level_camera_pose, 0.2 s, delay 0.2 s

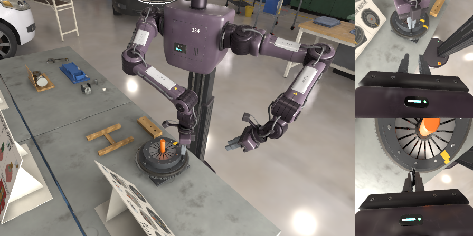R 70 815 822, -1 100 0, 4 0 100, 6. L 252 699 747, -60 74 31, 46 0 89, 24. Base. Camera 951, 3 61 79, 100 -5 0
R517704455499600500504500600006 L563675437440574531546500589024 B500500500

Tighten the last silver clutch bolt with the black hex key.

R517704455500600501583500556000
